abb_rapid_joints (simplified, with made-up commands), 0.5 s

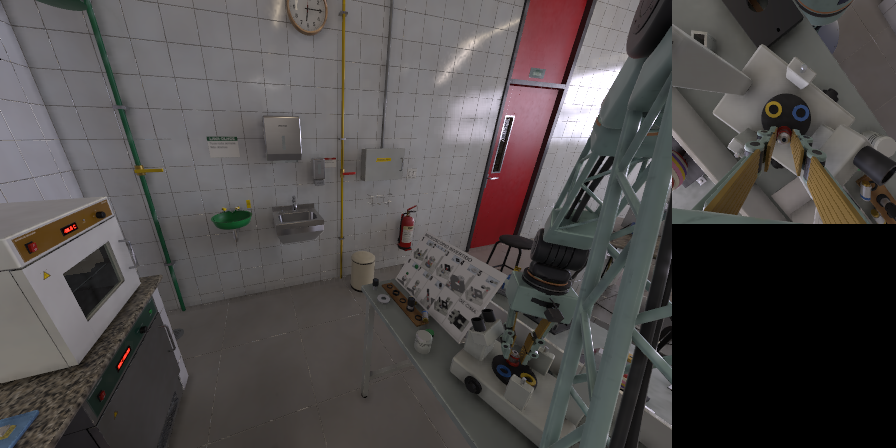R joints 56 23 127 0 29 -11, 347 -471 125, 0 0 -100, 71 70 0, 29. Torso joints 65. Base. Camera 68 180 713, 88 -30 -37, -32 -95 0
MoveAbsJ [56.1,23.3,127.3,0.1,29.5,-10.9], v10, fine, tool0;
g_MoveTo 29.0;
Set_torso [64.6];
Set_base [0.0,0.0,0.0];

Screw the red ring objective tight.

MoveAbsJ [56.1,23.3,127.3,-0.1,29.5,-56.1], v10, fine, tool0;
